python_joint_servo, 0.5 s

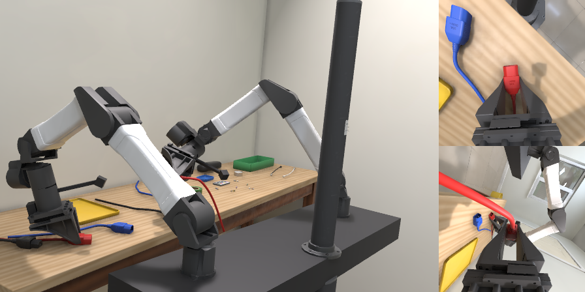R joints 27 37 94 11 19 25, 378 48 146, -25 94 -25, -32 17 93, 21. L joints -10 52 71 69 80 41, 449 311 16, -17 -21 -96, -79 61 0, 29. Camera -497 936 439, 63 -76 -15, -76 -64 7
right.servo_j([0.468, 0.638, 1.642, 0.186, 0.329, 0.430])
right.gripper.move(0.021)
left.servo_j([-0.180, 0.901, 1.245, 1.201, 1.394, 0.716])
left.gripper.move(0.029)

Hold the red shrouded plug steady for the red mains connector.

right.gripper.move(0.011)
left.servo_j([-0.170, 0.773, 1.211, 1.290, 1.377, 0.735])
left.gripper.move(0.019)
